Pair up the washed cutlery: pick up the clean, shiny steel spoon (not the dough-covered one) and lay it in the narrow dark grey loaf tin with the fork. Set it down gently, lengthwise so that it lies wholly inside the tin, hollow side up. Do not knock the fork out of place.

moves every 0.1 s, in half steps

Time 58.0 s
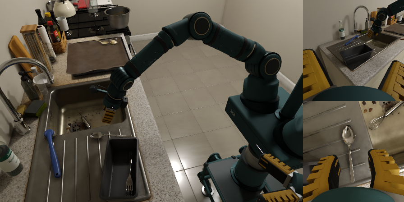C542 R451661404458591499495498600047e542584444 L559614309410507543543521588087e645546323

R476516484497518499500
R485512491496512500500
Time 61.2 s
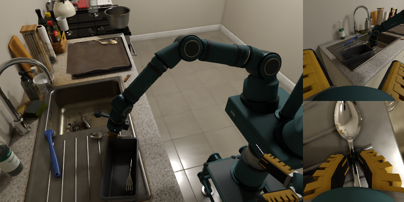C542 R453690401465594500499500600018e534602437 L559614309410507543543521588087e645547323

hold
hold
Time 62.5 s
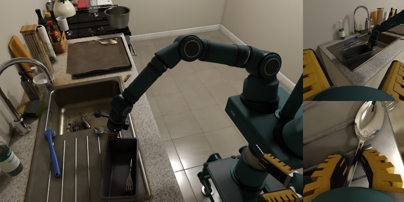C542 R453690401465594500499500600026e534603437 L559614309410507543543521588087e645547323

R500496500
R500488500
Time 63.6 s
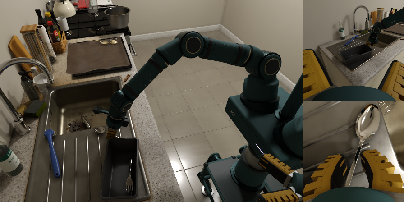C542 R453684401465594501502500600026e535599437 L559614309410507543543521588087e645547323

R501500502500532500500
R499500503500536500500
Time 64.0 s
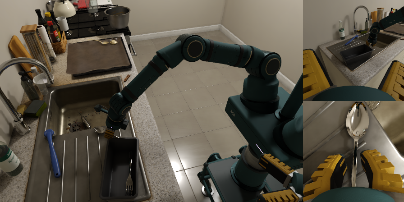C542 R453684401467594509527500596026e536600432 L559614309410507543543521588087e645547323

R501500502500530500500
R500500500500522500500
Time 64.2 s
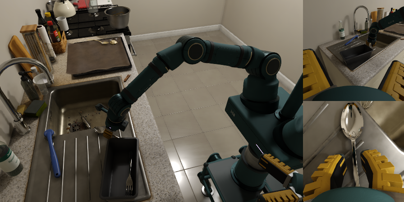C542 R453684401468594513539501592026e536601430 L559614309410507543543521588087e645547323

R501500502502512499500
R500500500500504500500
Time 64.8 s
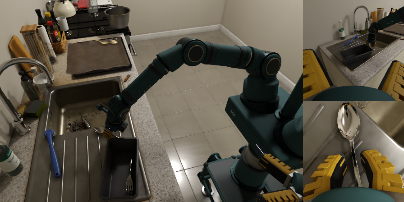C542 R453685401469594515544501590026e536602429 L559614309410507543543521588087e645546323

R500530500
R500520500
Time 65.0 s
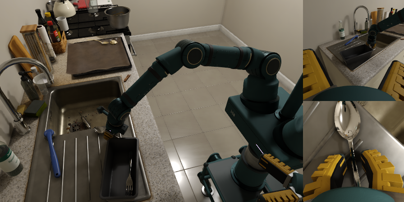C542 R453689401469594515544500590026e535604428 L559614309410507543543521588087e645547323

R500510500
hold
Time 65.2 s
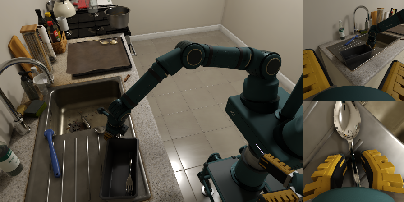C542 R453690401469594515544500590026e535605428 L560614309410507543543521588087e645546323

hold
R500504500500500500490
R500504500500500500490
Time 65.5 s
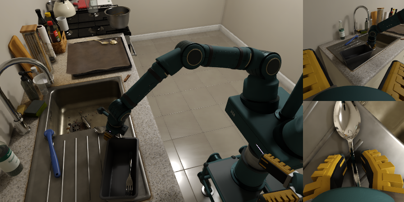C542 R453690401469594515544500590026e535605428 L560614309410507543543521588087e645547323

R500504500500500500490
hold
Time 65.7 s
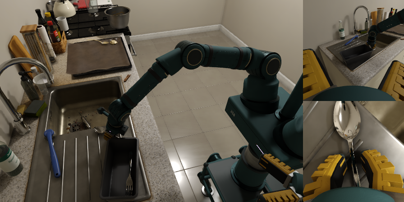C542 R453690402469594515544500590019e535605428 L560614309410507543543521588087e645547323

R499504498499500498481
hold
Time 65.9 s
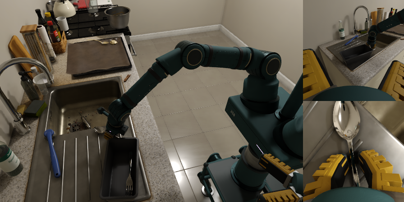C542 R453690402469594515544500590018e535605428 L560614309410507543543521588087e645547323

hold
hold
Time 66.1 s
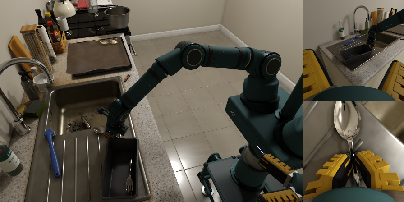C542 R453690401469594515544500590005e535605428 L560614309410507543543521588087e645547323

hold
hold
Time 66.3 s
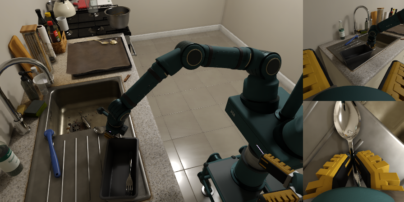C542 R453690401469594515544500590005e535605428 L560614309410507543543521588087e645547323

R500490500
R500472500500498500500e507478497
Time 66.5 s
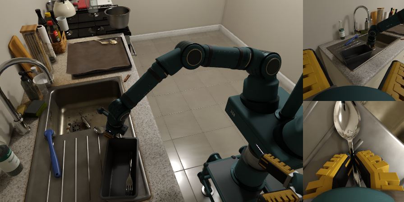C542 R453689401470594515544500590005e535605429 L559614309410507543543521588087e645547323

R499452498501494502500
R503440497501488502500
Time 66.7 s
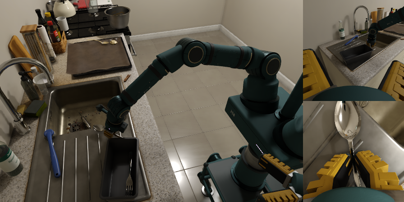C542 R453684401469594514542500591007e536601428 L559614309410507543543521588087e645546323

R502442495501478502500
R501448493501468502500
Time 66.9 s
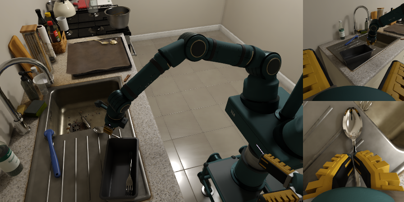C542 R453677401467594512534500594000e538596430 L560614309410507543543521588087e645546323

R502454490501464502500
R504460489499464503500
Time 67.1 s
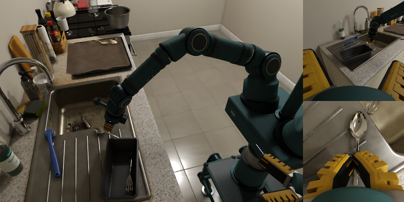C542 R454672400465593507521500598000e539593433 L559614309410507543543521588087e645546323

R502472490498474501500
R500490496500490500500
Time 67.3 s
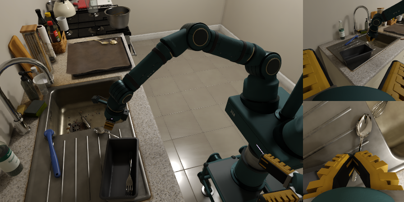C542 R454669398463593503510501599000e539590436 L560614309410507543543521588087e645546323

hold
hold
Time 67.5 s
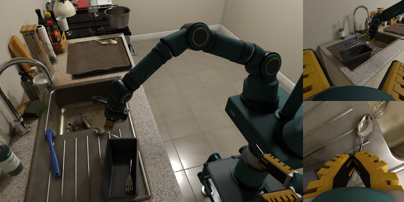C542 R454669398463593503509501600000e539590436 L559614309410507543543521588087e645546323

hold
R499510507500508500524
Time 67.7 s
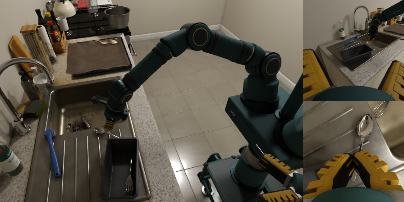C542 R454669398463593503509501600000e539590436 L559614309410507543543521588087e645546323

R495524513499516498500
R494534511499522498500
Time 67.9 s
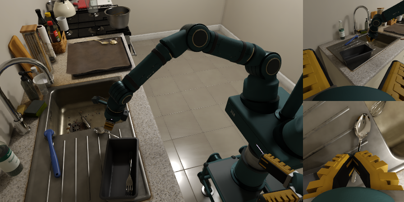C542 R454670399464593504513501599000e539592435 L560614309410507543543521588087e645546323

R494540511501526497500
R498542505501526497500
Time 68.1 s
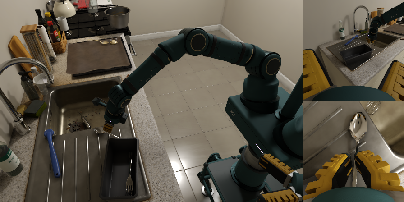C542 R453676401466594508525500597016e538595433 L559614309410507543543521588087e645546323

R500542504500526500500
R499536503500524500500
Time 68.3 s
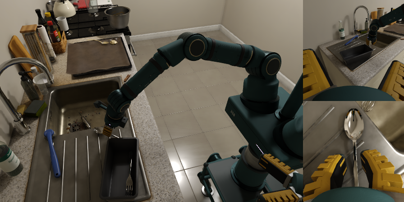C542 R453680401467594512535500594026e537598431 L559614309410507543543521588087e645546323

R500528500499518498500
R500516500
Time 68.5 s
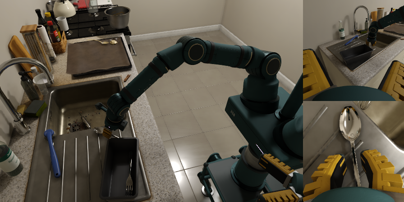C542 R453684401469594514542500591026e536601429 L559614309410507543543521588087e645546323

R501504502500502500500
hold
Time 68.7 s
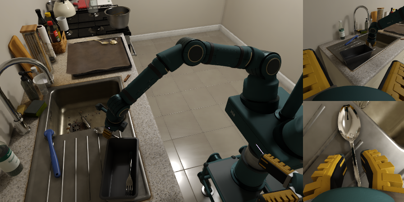C542 R453684401469594514542500591026e536602429 L559614309410507543543521588087e645546323

hold
R499516498
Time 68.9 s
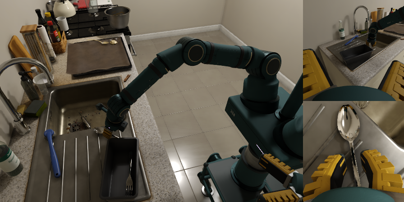C542 R453684402469594514542500591026e536602429 L560614309410507543543521588087e645546323

R499530498
R500530500
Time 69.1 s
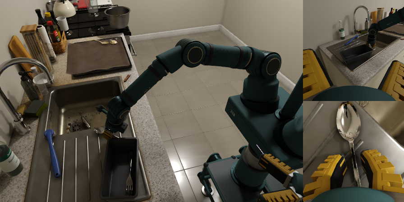C542 R453687401469594514542500591026e535604429 L559614309410507543543521588087e645546323

R500520500
R500510500
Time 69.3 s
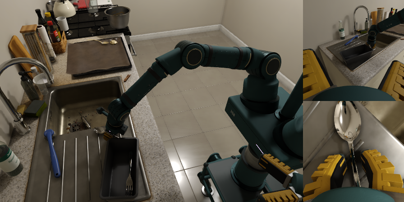C542 R453690401469594514542500591026e535605428 L559614309410507543543521588087e645546323

hold
hold
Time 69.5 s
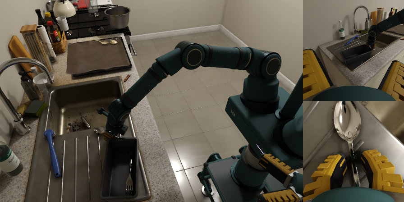C542 R453690401469594514542500591026e535605428 L560614309410507543543521588087e645546323

R500504500500500500490
R500504500500500500490
R500504500500500500490
hold
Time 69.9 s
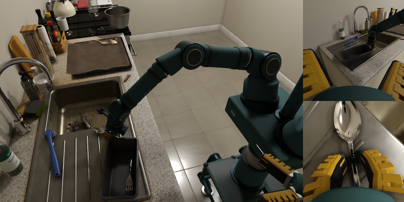C542 R453690401469594514542500591026e535605428 L560614309410507543543521588087e645546323

hold
R499504498500500500482
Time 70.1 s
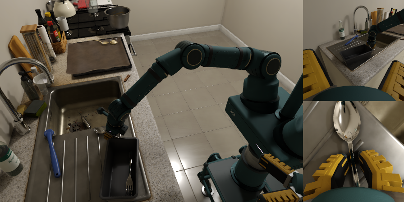C542 R453690401469594514542500591018e535605428 L560614309410507543543521588087e645546323

hold
hold
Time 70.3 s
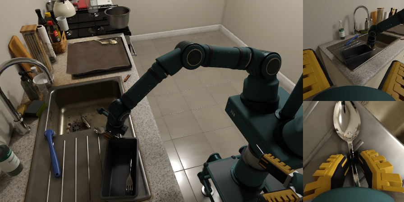C542 R453690401469594515542500591018e535605428 L560614309410507543543521588087e645546323

hold
hold
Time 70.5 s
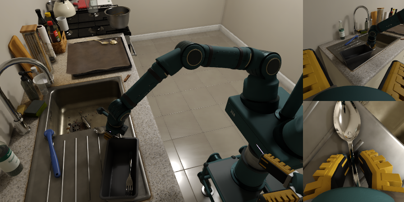C542 R453690401469594515542500591012e535605428 L560614309410507543543521588087e645546323

R500504500
hold
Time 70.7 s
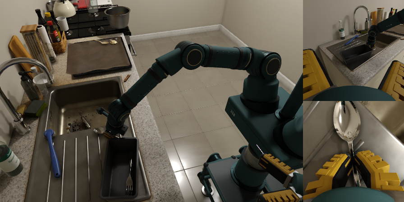C542 R453690401469594515542500591005e535605428 L560614309410507543543521588087e645546323

hold
hold
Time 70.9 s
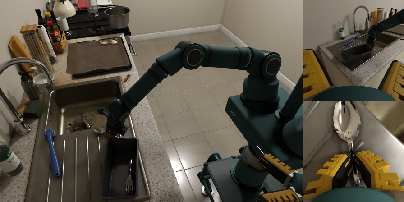C542 R453690401469594514543500591005e535605428 L560614309410507543543521588087e645546323

R500494500
R500484500
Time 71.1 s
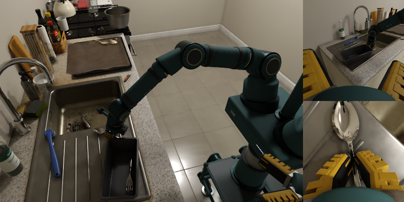C542 R453689401469594515543500590005e535605428 L559614309410507543543521588087e645546323

R500472500
R500470500
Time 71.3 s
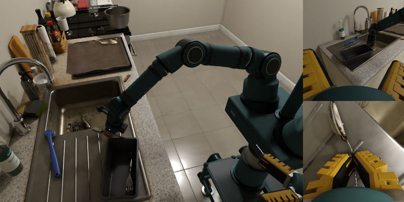C542 R453686401469594514542500591000e536603429 L559614309410507543543521588087e645546323

R500480500
hold
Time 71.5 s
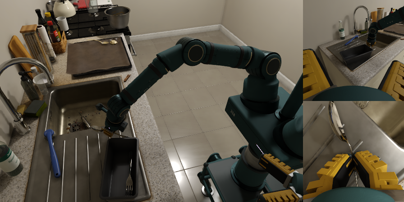C542 R453684401469594514542500591000e536602429 L560614309410507543543521588087e645546323

hold
hold
R500480500500498500500
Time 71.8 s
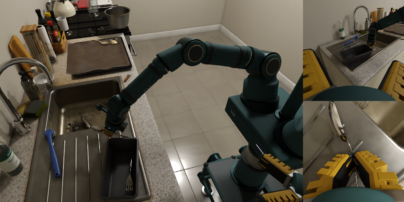C542 R453684401469594515542500591000e536602429 L559614309410507543543521588087e645546323

R500462500502494499500
R501450497503484501500
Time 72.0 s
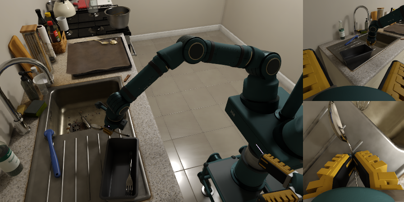C542 R453680401469594514540500591000e537599430 L559614309410507543543521588087e645546323

R502450495505476502500
R502450490507470501500
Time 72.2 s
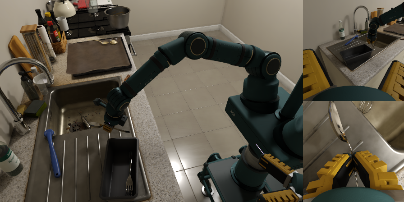C542 R453675401467593513532498595000e538596431 L559614309410507543543521588087e645546323

R504454485507466501500e514468503
R507460480507464501500
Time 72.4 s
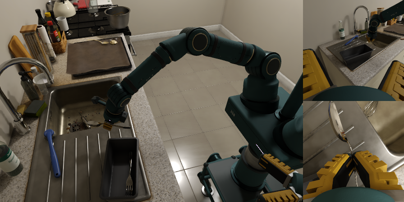C542 R454669399465593511519496598000e539592432 L559614309410507543543521588087e645547323

R507464475508464503500
R505470472508466503500
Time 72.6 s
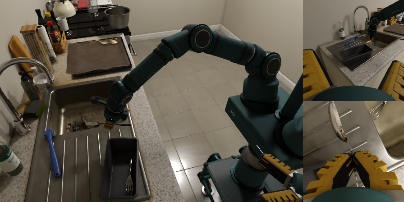C542 R454665397462592509506493600000e541589432 L559614309410507543543521588087e645547323

R508478468507466501500
R510484467507464501500
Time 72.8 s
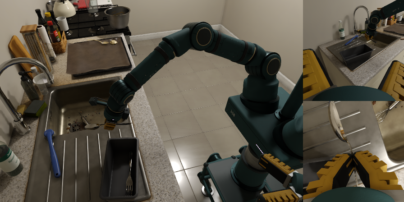C542 R455663394461592507496490599000e541588432 L559614309410507543543521588087e645547323

R509486466505464502500
R509490466507464501500
